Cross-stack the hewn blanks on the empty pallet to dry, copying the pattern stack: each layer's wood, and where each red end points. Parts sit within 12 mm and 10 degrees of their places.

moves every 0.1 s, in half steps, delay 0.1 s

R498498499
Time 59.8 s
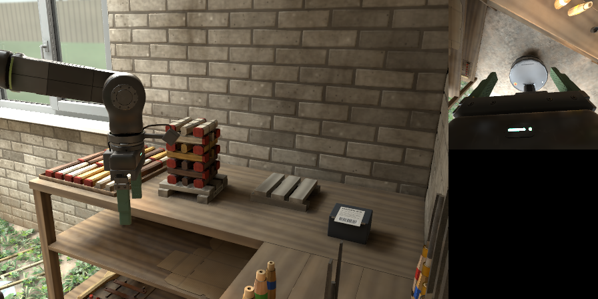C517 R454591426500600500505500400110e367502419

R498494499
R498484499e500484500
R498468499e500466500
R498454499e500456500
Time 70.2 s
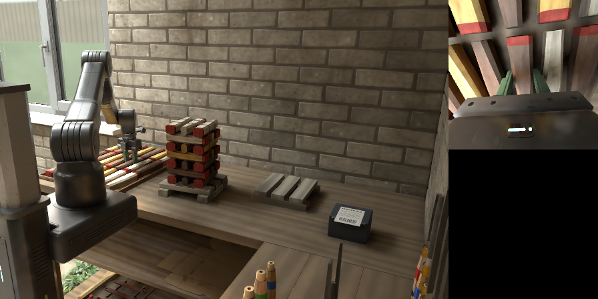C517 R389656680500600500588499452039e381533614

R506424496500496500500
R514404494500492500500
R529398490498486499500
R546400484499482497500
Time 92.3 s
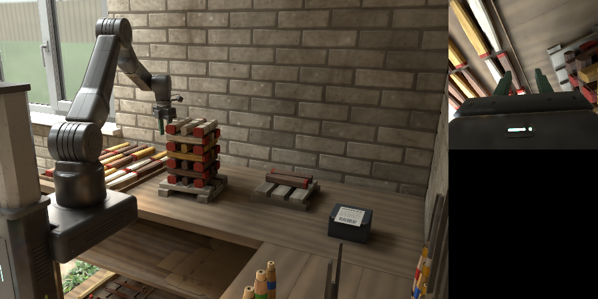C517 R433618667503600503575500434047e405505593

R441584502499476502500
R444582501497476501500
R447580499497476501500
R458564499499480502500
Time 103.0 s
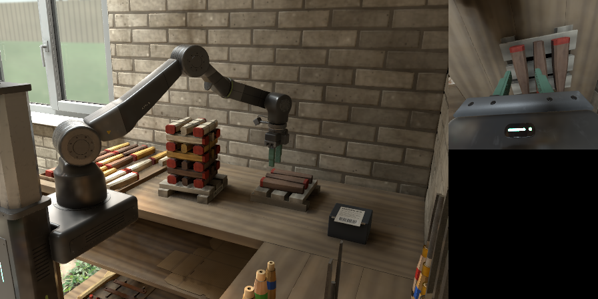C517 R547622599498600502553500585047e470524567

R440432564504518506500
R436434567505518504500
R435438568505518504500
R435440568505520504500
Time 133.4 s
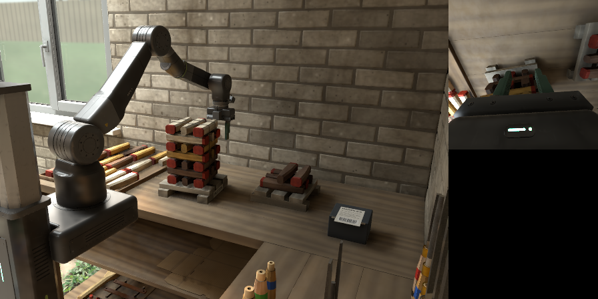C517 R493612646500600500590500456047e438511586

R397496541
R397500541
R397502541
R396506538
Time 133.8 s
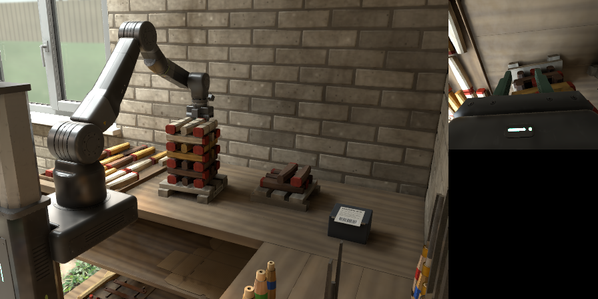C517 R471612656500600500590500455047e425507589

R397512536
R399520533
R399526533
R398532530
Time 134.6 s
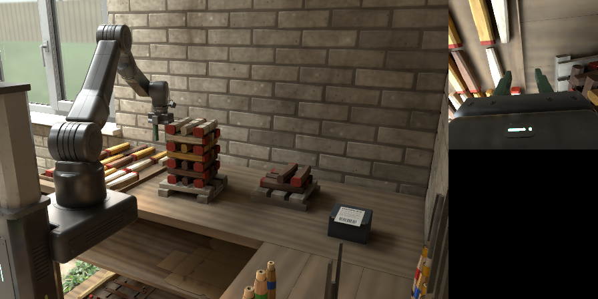C517 R426624670501600500590500455047e403510598

R401538520
R403538521
R403538521
R401540520
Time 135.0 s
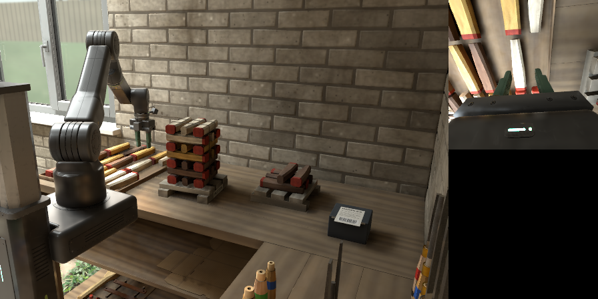C517 R404633675501600500590500456047e391515603

R401538520
R404536519
R412536517
R429528514
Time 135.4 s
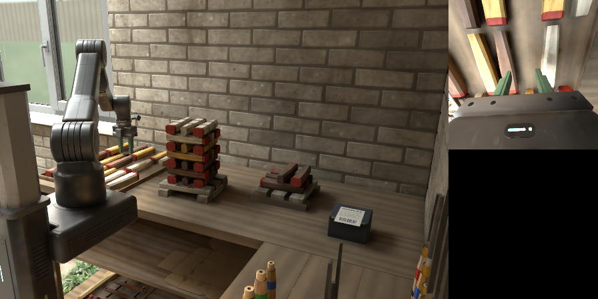C517 R382642680501600500590499456047e379523608

R451518509
R477508502
R494500499
hold
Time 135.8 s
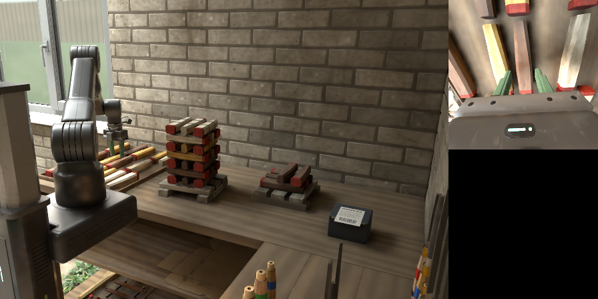C517 R373645682500600500590500456047e372528610

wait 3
R504498497
R506498496
hold
hold
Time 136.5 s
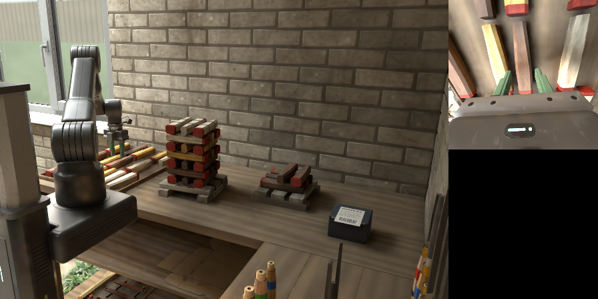C517 R374645682500600500590500456047e373528610

hold
R499516497
R499534497
R499544497
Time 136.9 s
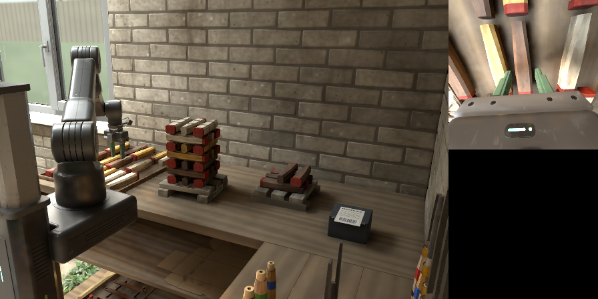C517 R374648682500600500590500456047e373529610

R501542498
R502532496
R501516498
R501506498
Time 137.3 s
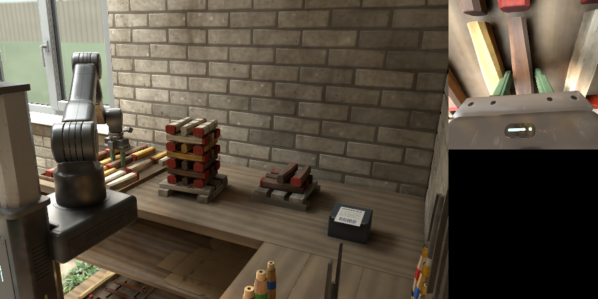C517 R374656682500600500590500456047e372535613

hold
hold
R501498498500498500479
hold
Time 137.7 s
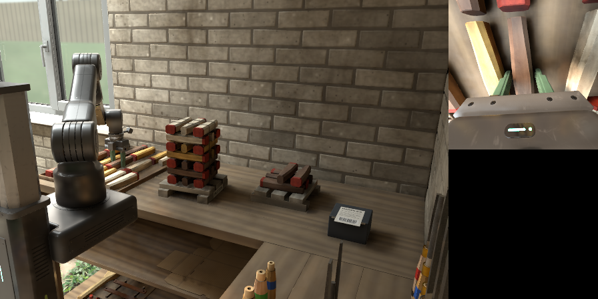C517 R374657682500600500590500456047e372535613

hold
hold
hold
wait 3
R501476498
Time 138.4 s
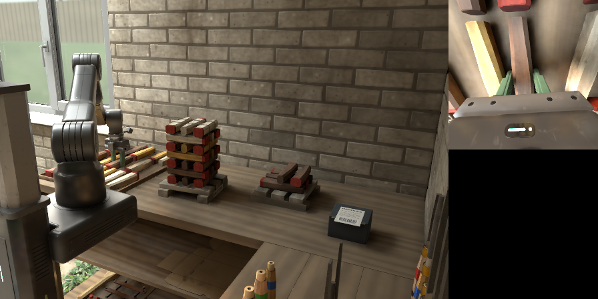C517 R374657682500600500590500456039e372535613

R502452496
R505424494
R513408491
R532402485
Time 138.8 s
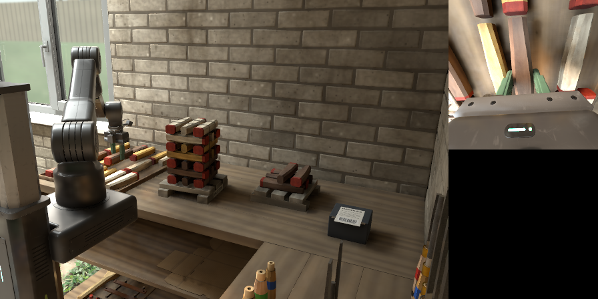C517 R375645681500600500590500456039e373529610

R550408476
R564418469
R572424466
R575428466
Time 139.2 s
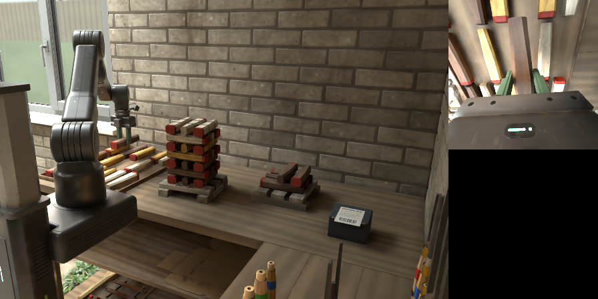C517 R386626676500600500590500456039e379515602

R578432465
R578434465
R580434464
R580436464500502500500
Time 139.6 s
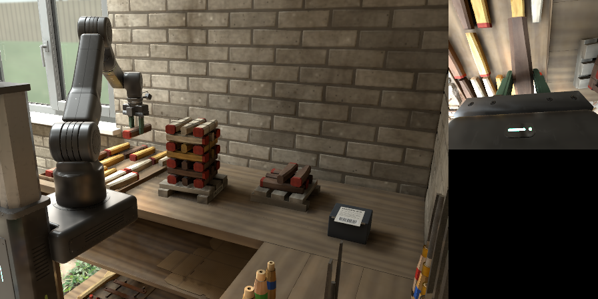C517 R405610668500600500590500456039e391502591

R581436462
R580436464
R581438462
R581440462
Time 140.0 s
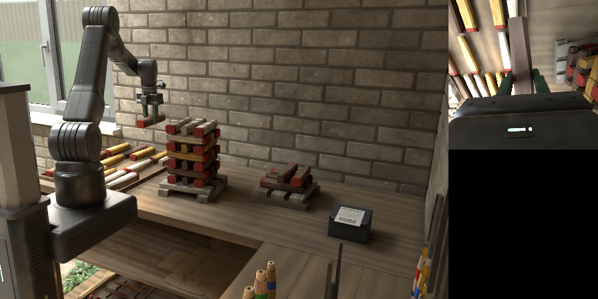C517 R421598662500600501590501456039e397496584

R583440463
R583440463
R586444462
R588450461
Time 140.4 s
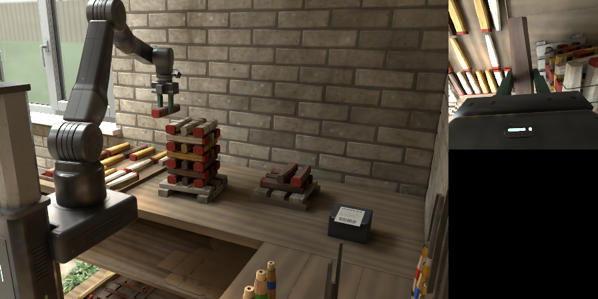C517 R439585654500600500590500456039e404491576

R591458460
R594468459
R595478457
R597486456
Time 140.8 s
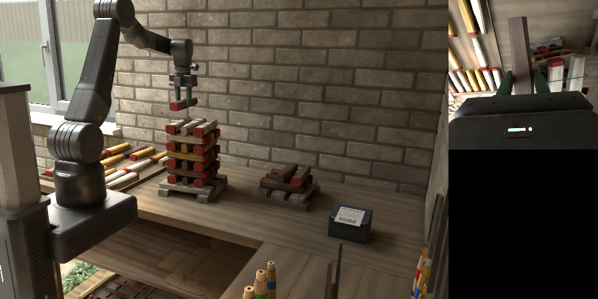C517 R460578645500600500590501456039e412489571

R597490456
R597496456
R597498456
R597502456
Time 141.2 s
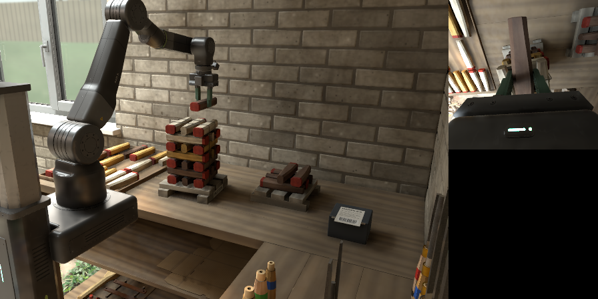C517 R482576636499600500590501456039e422491569

R596508458
R595516460
R591528460
R586542462
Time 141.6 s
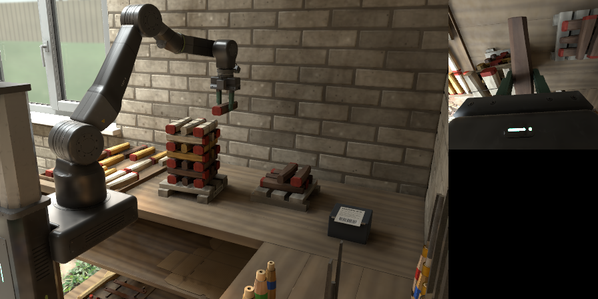C517 R503579627499600500590501456039e433495569

R580556464
R572566466
R569570469
R566574470
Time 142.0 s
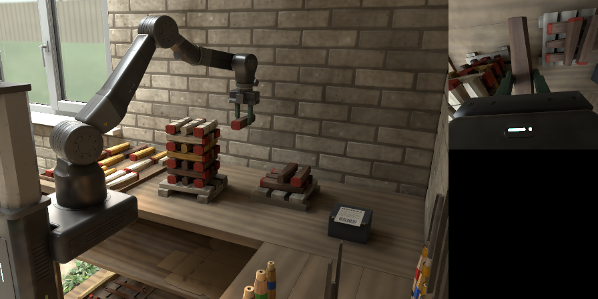C517 R521593620499600500590501456039e446504571

R564576469
R563576471
R562576473
R560576474
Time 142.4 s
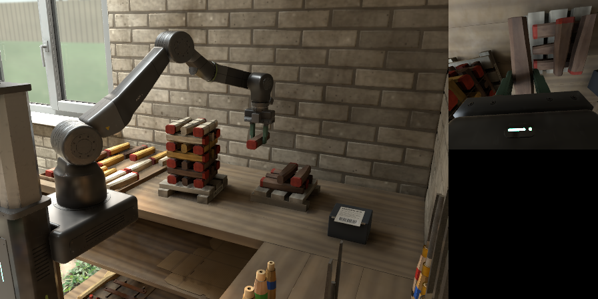C517 R536610614499600500590501456039e458515572

R555570474
R542554478
R529536485
R515516492
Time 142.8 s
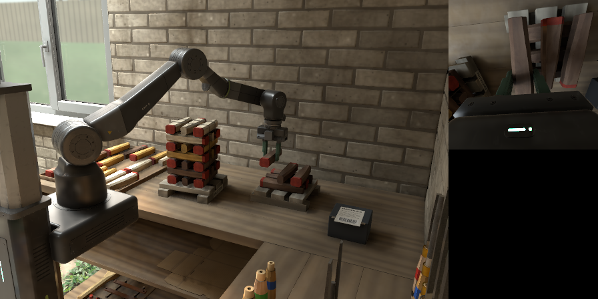C517 R547624609499600500590501456039e469528573

hold
hold
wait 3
R496498500
R493498501
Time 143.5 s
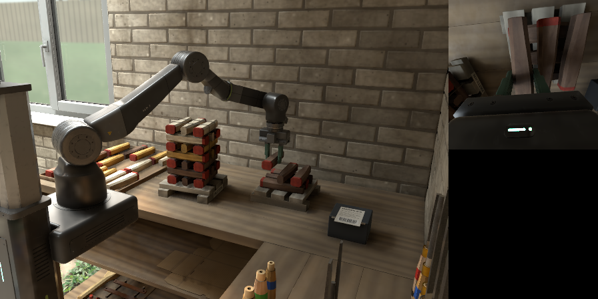C517 R549626608500600500590500456039e470531573

R493496501
hold
hold
hold
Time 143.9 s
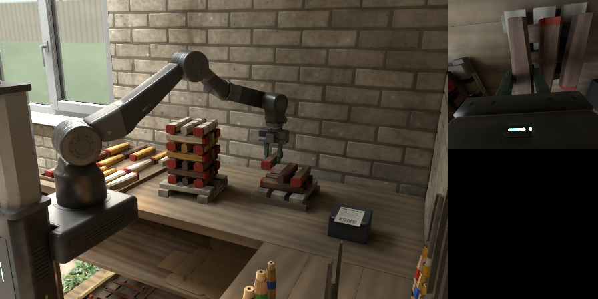C517 R548626608500600500590500456039e470530573

R498516499
R499534502
R499544502
R497542501
R496532498
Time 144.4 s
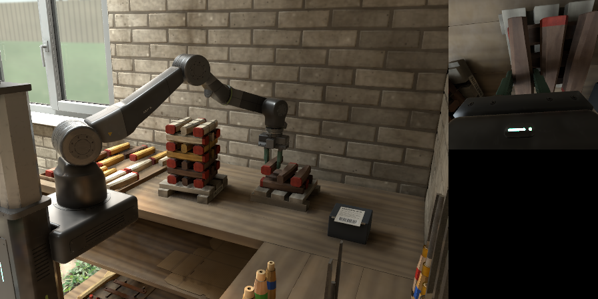C517 R548633609500600500590500456039e472534574

R496518498500500500510
R498506499500500500508
hold
hold
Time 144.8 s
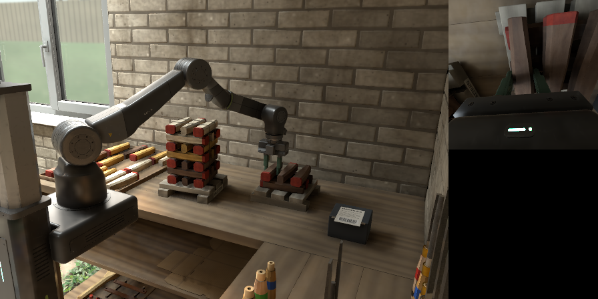C517 R548638609500600500590500456049e473537575

hold
hold
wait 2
R498476499
R496452500
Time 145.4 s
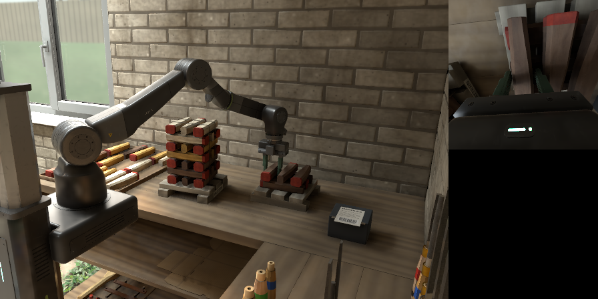C517 R548638609500600500590501456047e473537575

R488428505501500498500
R478414514
R460412527503500499500
R440422540504500497500
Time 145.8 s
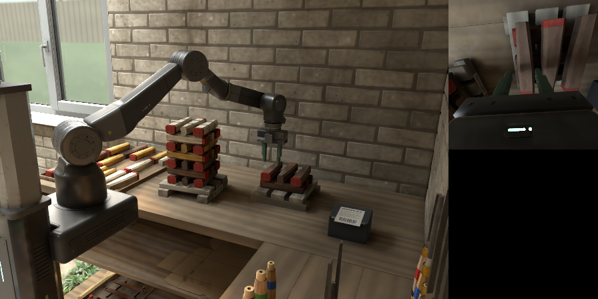C517 R546624610500600501590500456047e468528573

R429432550504500497500
R423442553503502499500
R417450555503502499500
R415456556505500498500
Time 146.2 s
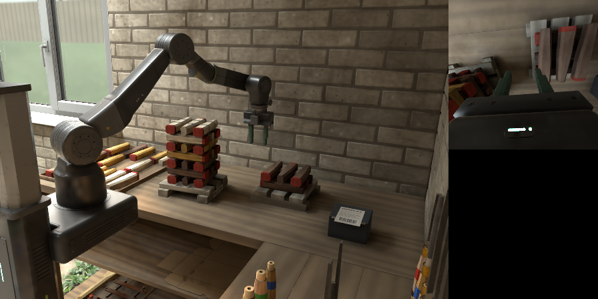C517 R532609621502600503589500455047e457515575

R410464556
R408472555503500499500
R406480554504500497500
R404486551505500498500
